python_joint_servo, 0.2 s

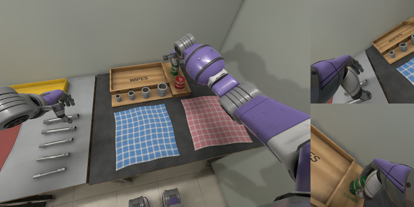R joints 66 22 -35 63 19 -64 22, 664 -234 76, 0 -13 -99, 100 -4 1, 34, tips 15 24 124, 22 73 125, 4 73 125, -13 68 121. L joints 56 70 -54 130 34 -71 66, 432 253 142, 1 0 -100, -100 -9 -1, 62, tips 15 -8 124, 21 -85 125, 4 -86 125, -12 -86 122. Torso joints 478. Base. Head -11 56. Camera 132 -14 556, 55 -11 -83, -20 -98 0
right.servo_j([1.157, 0.378, -0.606, 1.107, 0.325, -1.117, 0.379])
right.gripper.move(0.034)
right.move_thumb(0.015, 0.024, 0.124)
right.move_index(0.022, 0.073, 0.125)
right.move_middle(0.004, 0.073, 0.125)
right.move_ring(-0.013, 0.068, 0.121)
left.servo_j([0.982, 1.226, -0.940, 2.269, 0.596, -1.234, 1.151])
left.gripper.move(0.062)
left.move_thumb(0.015, -0.008, 0.124)
left.move_index(0.021, -0.085, 0.125)
left.move_middle(0.004, -0.086, 0.125)
left.move_ring(-0.012, -0.086, 0.122)
torso.move(0.478)
base.move(0.000, 0.000, 0.000)
head.move(-0.200, 0.980)

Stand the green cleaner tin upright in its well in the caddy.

right.servo_j([1.157, 0.378, -0.606, 1.108, 0.324, -1.118, 0.380])
right.gripper.move(0.019)
right.move_thumb(0.017, 0.046, 0.117)
right.move_index(0.021, 0.058, 0.121)
right.move_middle(0.004, 0.064, 0.123)
